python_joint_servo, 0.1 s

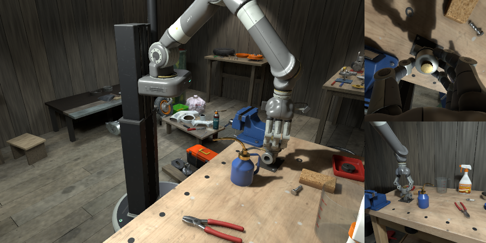R joints 17 41 -9 95 -5 52 47, 598 -231 104, 0 0 -100, 0 -100 0, 51, tips 0 -34 175, 30 26 176, 0 40 178, -30 27 177. Torso joints 862. Camera 501 -1148 558, -26 87 -41, 96 29 1
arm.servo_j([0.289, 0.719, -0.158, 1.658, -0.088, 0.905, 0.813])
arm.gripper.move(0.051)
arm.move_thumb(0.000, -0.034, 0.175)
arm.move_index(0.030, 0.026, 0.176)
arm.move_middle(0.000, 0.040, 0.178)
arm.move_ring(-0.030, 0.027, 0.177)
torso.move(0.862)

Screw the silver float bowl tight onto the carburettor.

arm.servo_j([0.207, 0.735, -0.273, 1.651, 0.016, 0.922, 1.165])
arm.gripper.move(0.037)
arm.move_thumb(0.000, -0.008, 0.167)
arm.move_index(0.030, 0.019, 0.174)
arm.move_middle(0.000, 0.017, 0.174)
arm.move_ring(-0.030, 0.018, 0.175)
